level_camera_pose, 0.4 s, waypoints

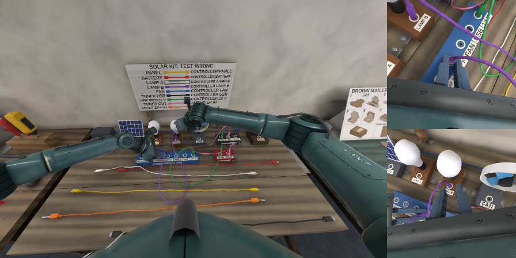R -56 417 484, -36 76 53, 83 1 55, 19. L -140 517 395, 60 76 26, 39 1 -92, 10. Base. Camera 569, 0 66 75, 100 0 0
R486604371464576553583501555019 L465629349560576526539501408010 B500500500

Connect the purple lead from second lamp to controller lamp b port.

L465633349559577525539500408000
